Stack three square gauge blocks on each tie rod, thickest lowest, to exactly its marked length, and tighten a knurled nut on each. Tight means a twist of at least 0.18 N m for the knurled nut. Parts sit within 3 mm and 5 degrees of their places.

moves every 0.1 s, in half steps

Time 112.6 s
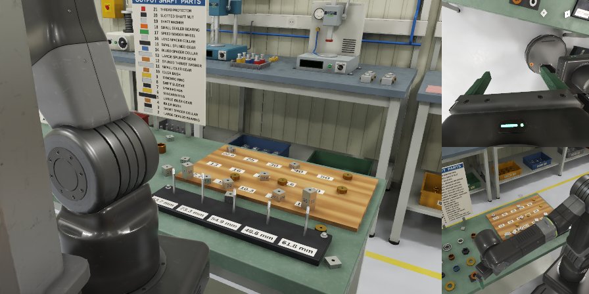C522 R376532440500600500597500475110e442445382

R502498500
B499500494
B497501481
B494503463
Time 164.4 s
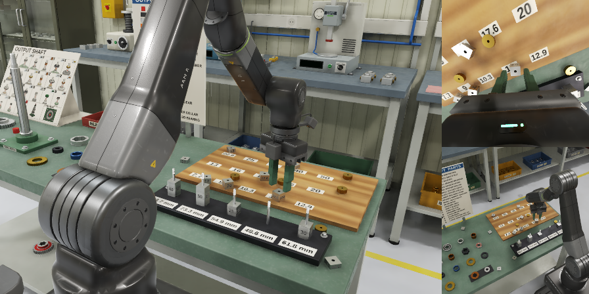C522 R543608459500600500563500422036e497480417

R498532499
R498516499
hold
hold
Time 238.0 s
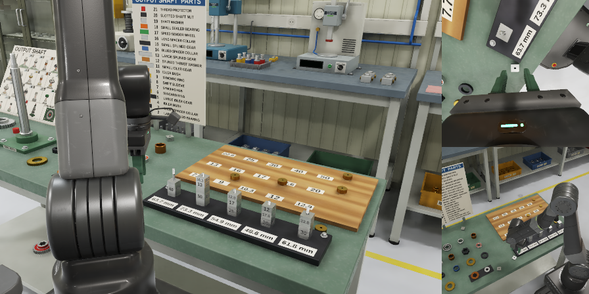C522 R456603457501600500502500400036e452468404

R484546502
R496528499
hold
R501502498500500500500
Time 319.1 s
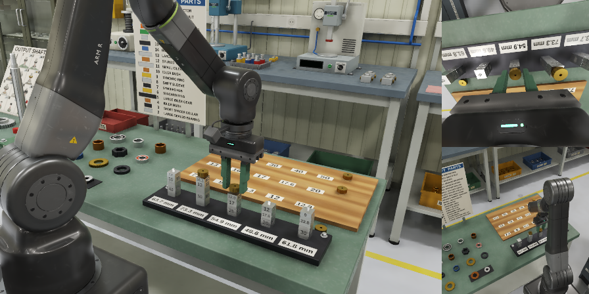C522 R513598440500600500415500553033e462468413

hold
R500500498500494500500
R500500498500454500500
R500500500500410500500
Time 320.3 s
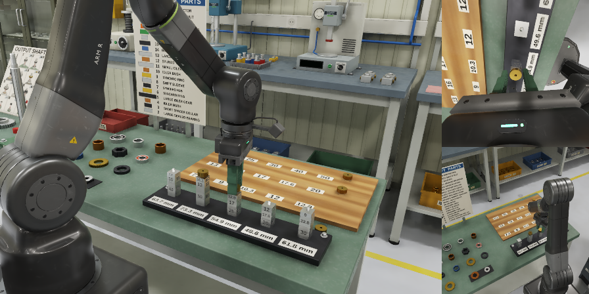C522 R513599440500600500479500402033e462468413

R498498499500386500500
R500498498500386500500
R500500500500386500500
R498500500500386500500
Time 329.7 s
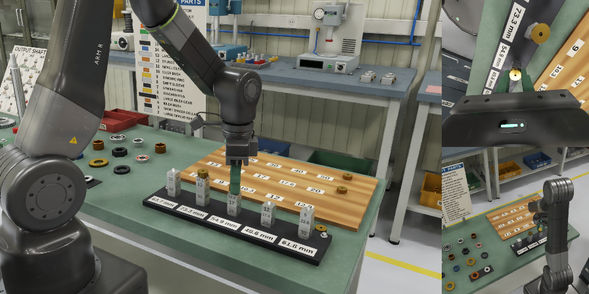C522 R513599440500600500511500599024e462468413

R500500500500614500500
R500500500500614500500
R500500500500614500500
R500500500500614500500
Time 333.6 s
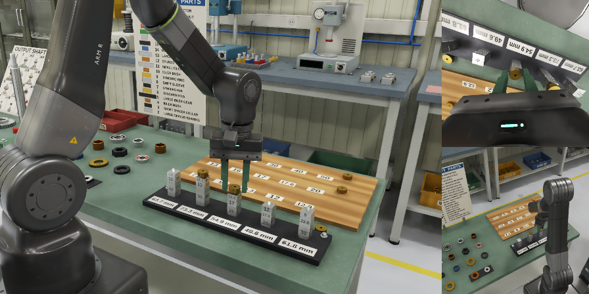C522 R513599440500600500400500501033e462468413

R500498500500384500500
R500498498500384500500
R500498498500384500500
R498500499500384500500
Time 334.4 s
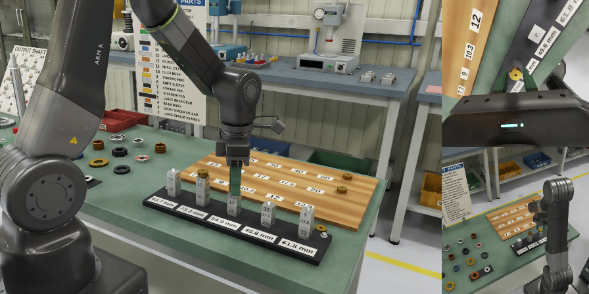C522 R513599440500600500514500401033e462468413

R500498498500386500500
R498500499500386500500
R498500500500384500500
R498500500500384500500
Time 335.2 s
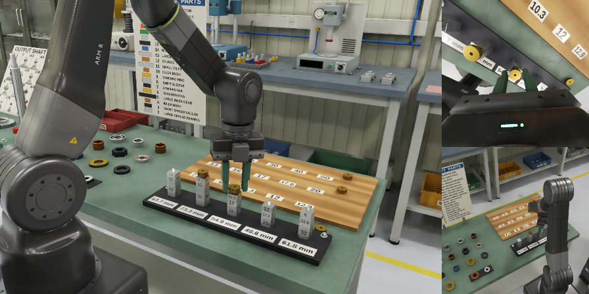C522 R513599440499600500596501527033e462468413

R498500499500384498500
R500500498500392500468
R500498500500432500500
hold
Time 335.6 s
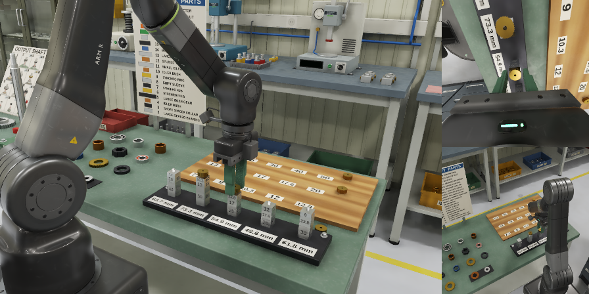C522 R514599440500600500555500584033e462468413

R498498499500496500500
hold
hold
R498500500502508500500
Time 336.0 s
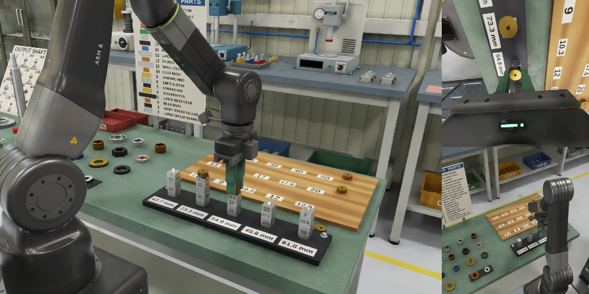C522 R513599440500600499553500585024e462468413

R498500500502548500500
R498500500500590500500
R498500500500610500500
R498500500500612500500
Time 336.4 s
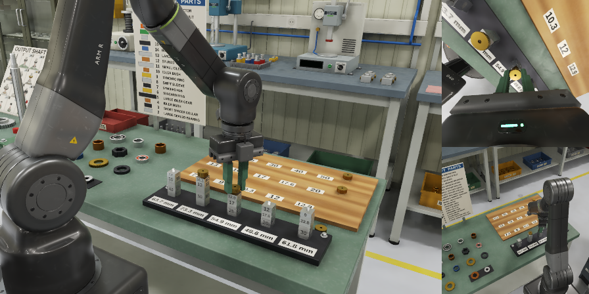C522 R513599440500600500594500535024e462468413

R498500500500614500500
R498500500500614500500
R498500500500614500500
R498500500500614500500
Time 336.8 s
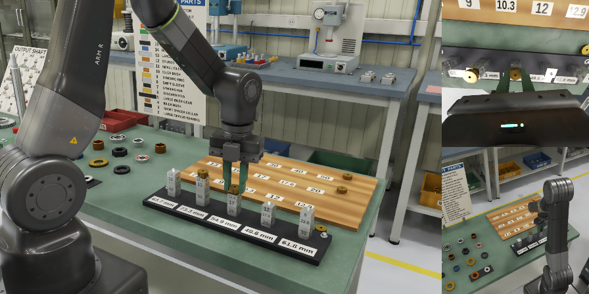C522 R513599440500600500589500454024e462468413

R498500500500614500500
R498500500500614500500
R498500500500614500500
R498500500500614500500
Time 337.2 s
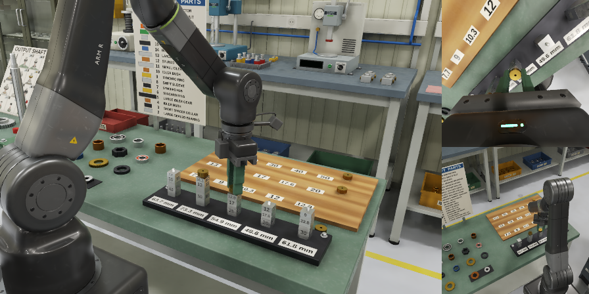C522 R513599440500600500525500403024e462468413

R498500500500614500500
R498500500500612500500
R498500500500612500500
R498500500500610500500
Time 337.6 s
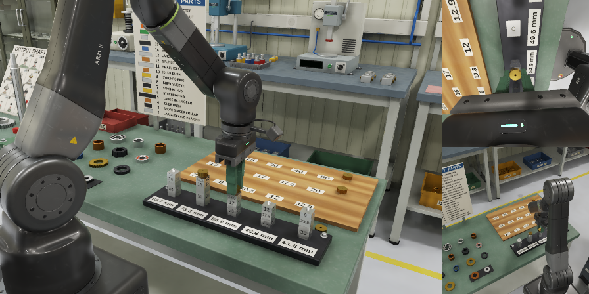C522 R513599440500600500445500417024e462468413

R498500500500596500500
R498500500500576500500
R498500500500556500500
R498500500500542500500
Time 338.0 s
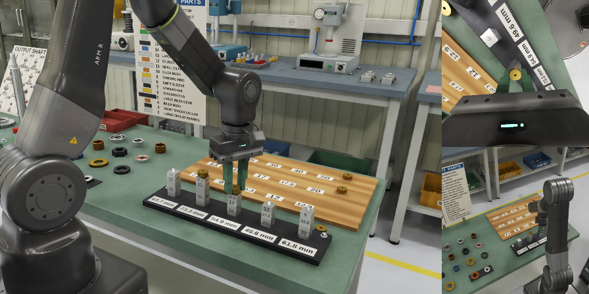C522 R513599440500600500411500454024e462468413

R500500500500524500500
R500500500500510500500
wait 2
R498498500500502500514
hold
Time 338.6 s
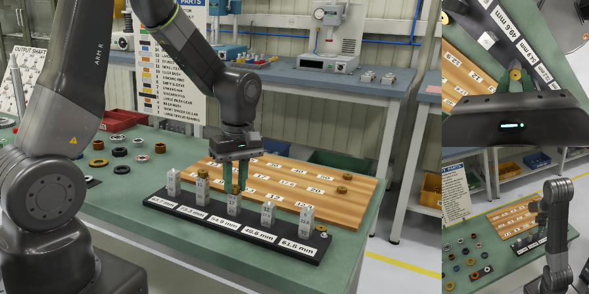C522 R513599440500600500408500460024e462468413

hold
hold
R500500498
R500500498
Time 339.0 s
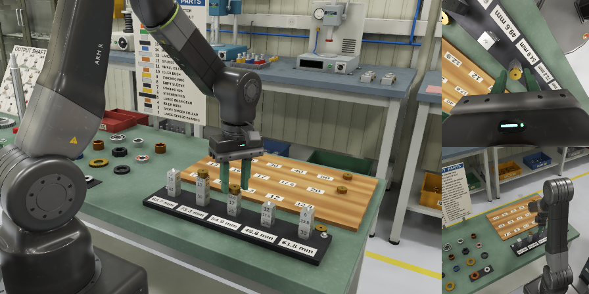C522 R513599440500600500408500461038e462468413

hold
hold
R505478497500496500500
R513460495500486500500
R527462491500458500500
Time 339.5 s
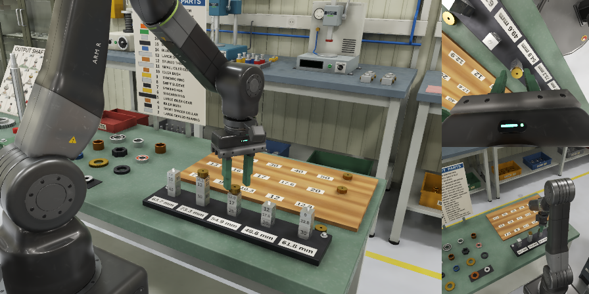C522 R515595439500600500410500457038e461467411

R539476490500428500500
R552488485500414500500
R562492482500412500500
R567498481500414500500
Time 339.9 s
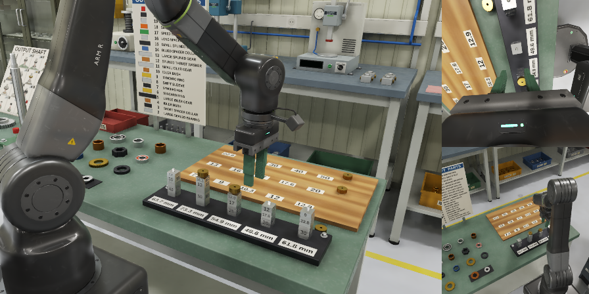C522 R524592437500600500441500419038e465468410

R567502481500414498500
R565504481500414498500
R563504482500412500500
R563504482500412500500
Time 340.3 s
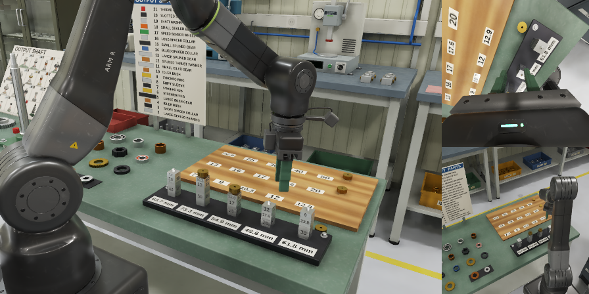C522 R540592433499600500509500400038e475472411

R561506480500412498500
R558510483500412498500
R554516484500412500500
R546522486500416500500
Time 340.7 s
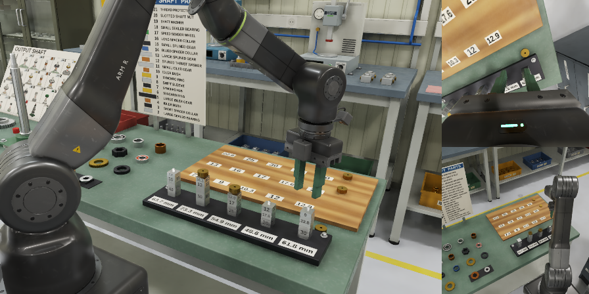C522 R553595429499600500568501427038e484477411

R538530488500426498500
R531546490500454498500
R523556492
R511546495
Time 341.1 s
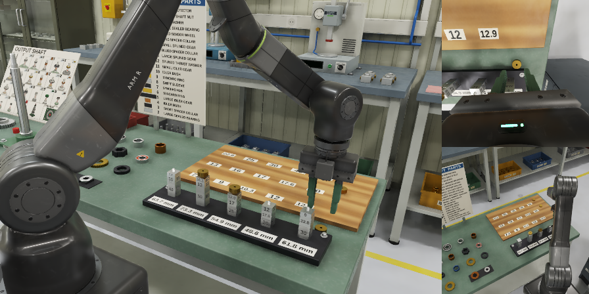C522 R561604427499600500589500455038e493484413

R502528500
hold
R496502499
hold
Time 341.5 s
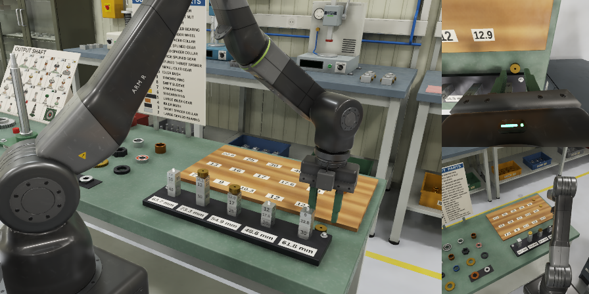C522 R561608427500600500589500455038e495486414

R498498499500498500500
hold
hold
R498520500
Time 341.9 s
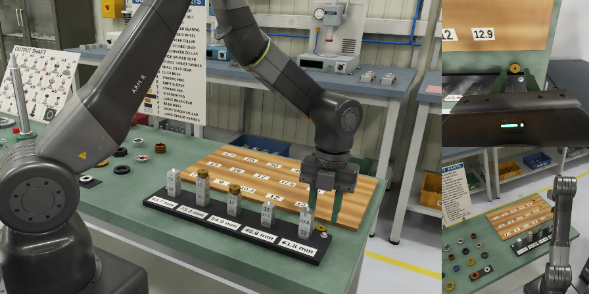C522 R561608427500600500590500456038e495486414

R498540500
R498542500
R498528499
R496514499
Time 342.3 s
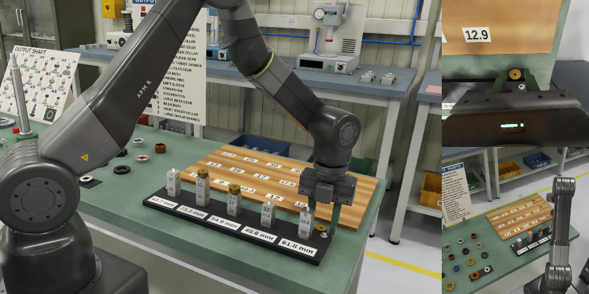C522 R561616427500600500590500455038e499489416

hold
R498498500
R500498500502500500463
hold
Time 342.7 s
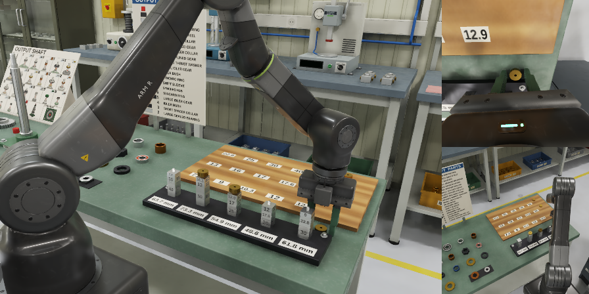C522 R561617427500600500590500456038e500490416

hold
hold
hold
hold
R498468499
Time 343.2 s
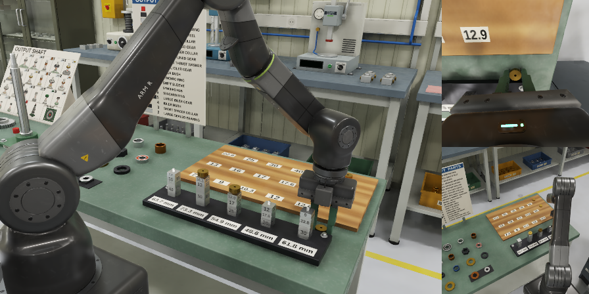C522 R561617427499600500590501455025e500490416

R496438499
R490412494
R485406491498498500500
R484420487498482500500
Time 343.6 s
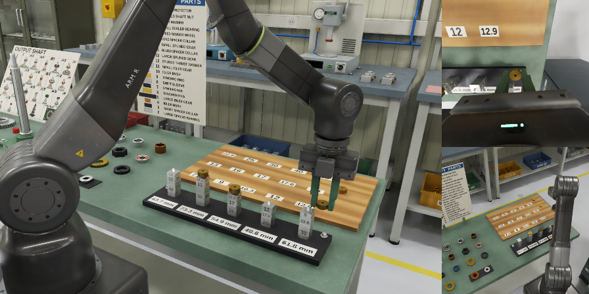C522 R559598426500600500590500457025e491481412

R482448488500462500500
R487472489500438500500
R490484492500422500500
R490490494500414500500
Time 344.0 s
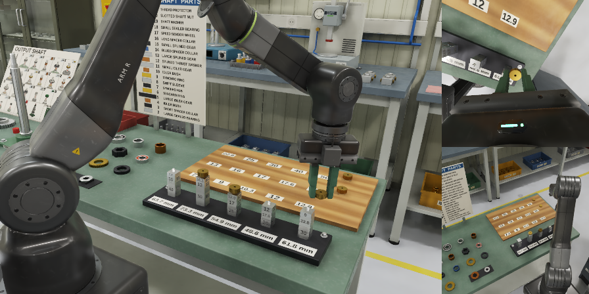C522 R557593424500600500600500504025e486477409

R490492494500412500500
R490492492500412500500
R487492491500412500500
R482492488500410500500
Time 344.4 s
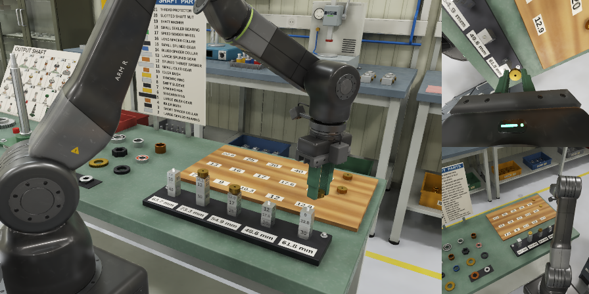C522 R555592422500600500576500565025e484476408

R480492487500410500500
R480492487500412500500
R482494488500412500500
R485498489500410500500
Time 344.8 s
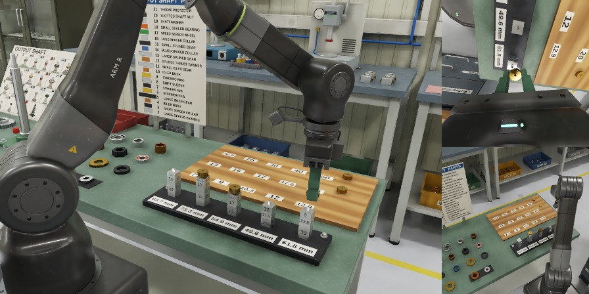C522 R552591419500600500521500598025e481474406

R487502491500416500500
R492508494502442500500
R495512497502470500500
R496510499500488500500
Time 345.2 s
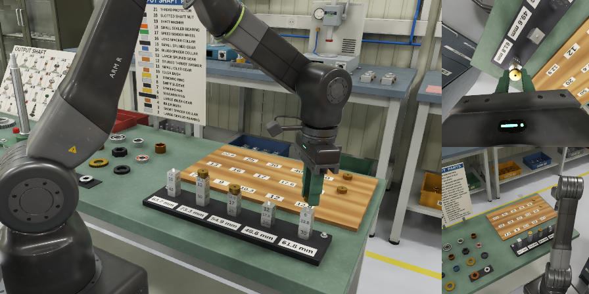C522 R550593418500600500484500599025e481474405

hold
hold
hold
R498502499
R498508499
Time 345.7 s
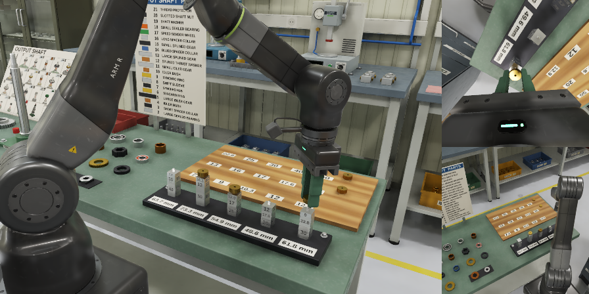C522 R550594418500600500483500599025e481474406

R498512500
R496514501
R496510501
R498506500
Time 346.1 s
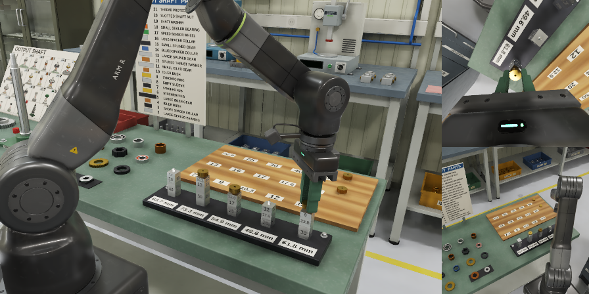C522 R550597418500600500483500599025e483475406

hold
hold
R500500500500548500500
R500500500500598500500
R500500500500620498500
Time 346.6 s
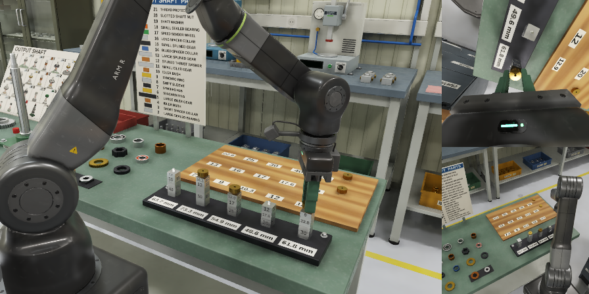C522 R550597418499600500517500598025e483475406

R500500500500622498500
R498500500500620500500
R498500499500620500500
R498500499500622500500
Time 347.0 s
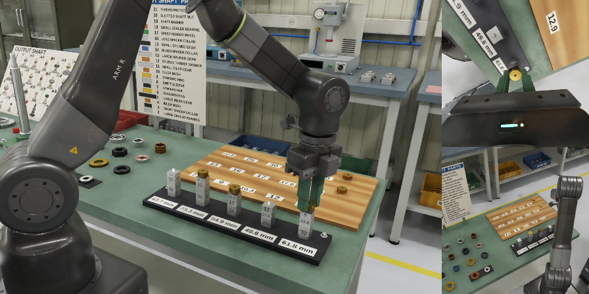C522 R550597418500600500587500549025e483475406

R498500499500622500500
R498500499500620500500
R498500499500620500500
R498500500498622500500
